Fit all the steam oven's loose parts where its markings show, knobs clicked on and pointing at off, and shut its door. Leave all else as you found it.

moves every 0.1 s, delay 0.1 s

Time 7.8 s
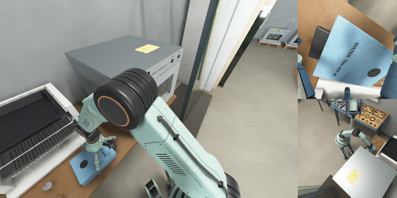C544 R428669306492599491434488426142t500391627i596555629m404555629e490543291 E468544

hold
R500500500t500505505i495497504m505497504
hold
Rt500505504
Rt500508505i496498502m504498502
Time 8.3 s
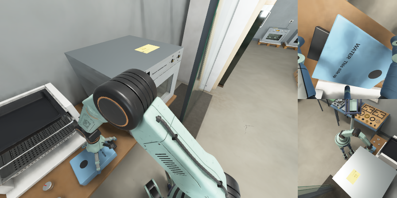C544 R428669306492599491434488426142t500396632i591552632m409552632e490543291 E468544

Rt500507505i496498502m504498502
Rt500505504i496498502m504498502
Rt500503503i496498503m504498503
Rt500503503i496497504m504497504
Rt500504503i496498504m504498504
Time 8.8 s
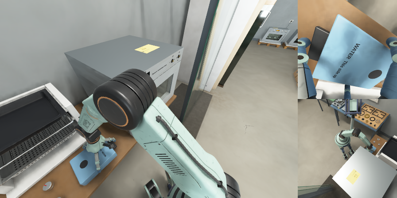C544 R428669306492599491434488426142t500403637i586550635m414550635e490543291 E468544

Rt500505503i495497504m505497504
Rt500500499i494497505m502499501
Rt500505503i492495505m509495505
Rt500517507i477487510m524486510
Rt500530511i461478512m540477513
Rt500534511i457476511m544475512
Rt500533510
hold
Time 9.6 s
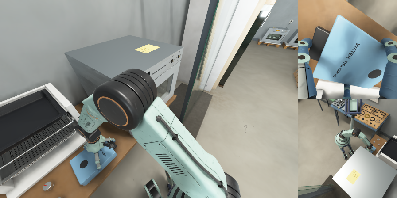C544 R428669306492599491434488426142t500407639i581545640m418545639e490543291 E468544

hold
R500489499m544477511
R501476499
R507463500500503500500
R515456500500506500500
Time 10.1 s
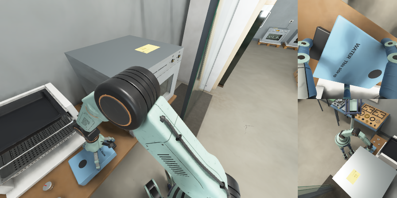C544 R429664306492599491434488426142t500407640i580545640m418546639e493540290 E468544

R527457499499510500500
R537461498499514500500
R542463497500515500500
R542464497500514500500
R542465497499514500500
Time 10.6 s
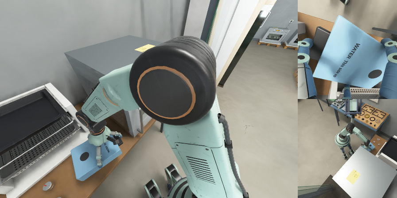C544 R447640305490599494418488443142t500407640i580545640m418546639e518522281 E468544

R543465497499514500500
R543465496500514499500
R543466496500514499500
R544466496500514499500
R545466496499513500500
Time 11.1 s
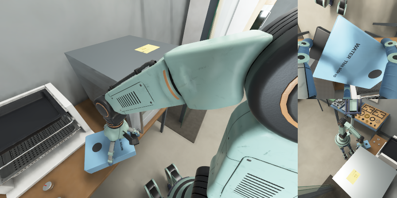C544 R470621303488599496406488467142t500407640i580545640m418546639e545514266 E468544

R544465496499514500500
R544465497500515499500
R543465497500515499500
R543464498500515500500
R542463499500516500500
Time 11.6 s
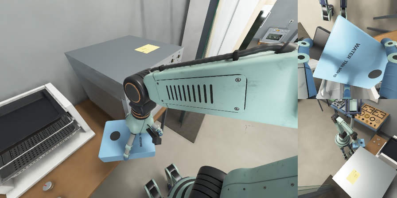C544 R494603301487599499401487494142t500407640i580545640m419546639e566516244 E468544

R540462501500517499500
R537463505500518499500t500532509i460478510
R535464509500519499500
R532467514500519499500
R528472518500519499500
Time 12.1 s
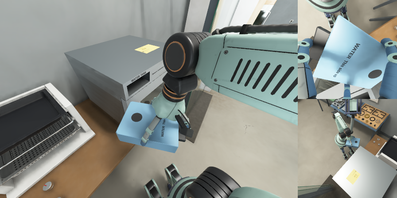C544 R513585303488599503404487524142t500407640i581545640m419546639e564520226 E468544

R526478524500519499500
R525484528500519500500
R519490531500517500500
R511494531500514499500
R498497525501508499500
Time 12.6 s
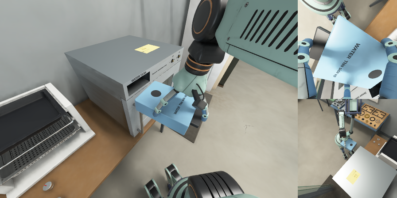C544 R527574318490599506419488558142t500407640i581545640m419546639e543517229 E468544

R489498517
R490499508
Ri460479510m545476511
R500499500500500501500
hold
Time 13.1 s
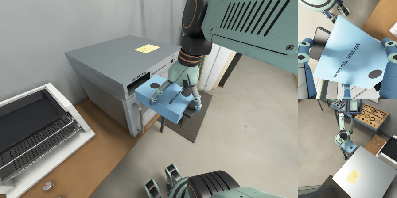C544 R524574325491599507422489561142t500408640i581545640m419546639e545516234 E468544

hold
R495499503
R490499507501499500500
R488499509
R489499508
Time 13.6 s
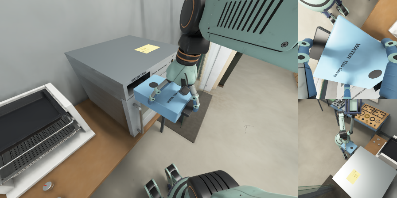C544 R522574327491599507421488560142t500408640i581546639m419546639e546515237 E468544

R491499507
R493499506
R496500503
R499500500501500501500
R500499499
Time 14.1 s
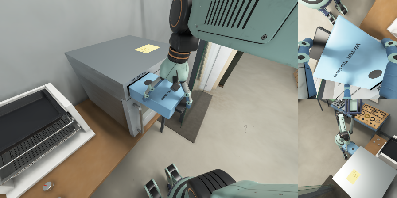C544 R518574329491599507421488560142t500408640i581546639m419546639e547515241 E468544

hold
hold
R498499502
R497499503
R497499503500500500500
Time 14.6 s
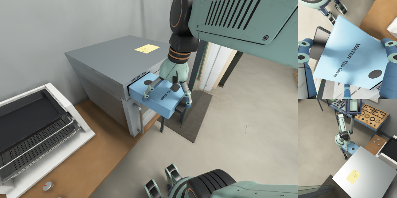C544 R517574330491599508421488560142t500408640i581546639m419546639e547515241 E468544

R497499502
R496499502
R496499503
R496499503
R497499503
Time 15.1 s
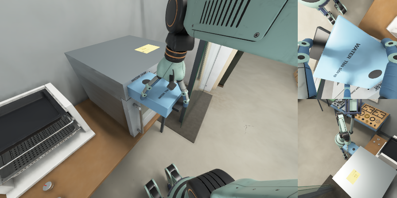C544 R515574331491599508421488560142t500408640i581546639m419546639e547514243 E468544

hold
hold
hold
R494499504
R488499509
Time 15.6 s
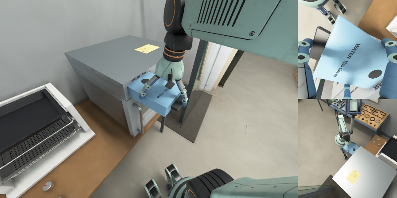C544 R514574332491599508421488560142t500408640i581546639m419546639e547514244 E468544

R484500513
R483499513t499532509i460480510m545475511
R483499513
R483499513
R485499512
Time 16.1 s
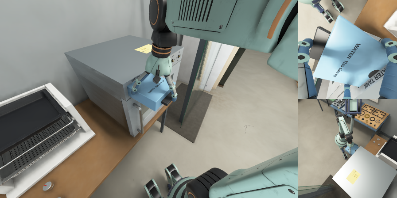C544 R505574339491599508421488560142t500408640i580546639m419546639e546513253 E468544

R488499510
R493499505
hold
hold
R501499500
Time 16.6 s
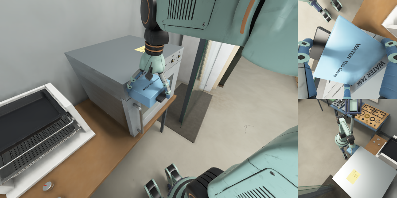C544 R501574342491599508421488560142t500408640i580546639m419546639e544514259 E468544

R500500500t499524508i470485510m534481511
R500500500t500508503i490495505m511494506
R500499500500500500500t500499499i501500499m499501499
R501498500t500497498i502501498m497502498
R501497500t500495497i504502497m496503497
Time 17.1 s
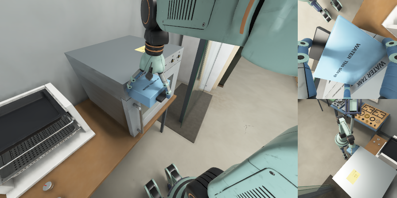C544 R501574343491599508421488560142t500406639i582546638m417546638e544514259 E468544

R501498499502500503500t500482485i514509490m487509490
R502498498503500505500t500485488m488508491
R503496497505501506500t500490491i509506493m492506493
R503495498506501507500t500498498
R502494498506500508500
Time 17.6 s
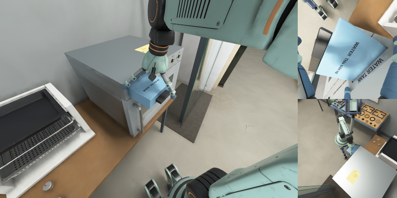C544 R502572342484598514423479560142t500391627i596554629m405555629e545513254 E468544

R502494499506500509500
R501494500507500509500
R500494500507500509500
R497494501507500509500
R494494504507500508500
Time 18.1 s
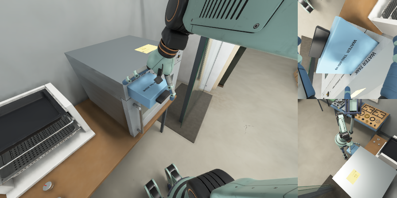C544 R501568342466590527429457556142t500391627i595554629m406555630e546514242 E468544

R485496512504500505500
R476499519
R472500523
R471500523
R471500523t500501500
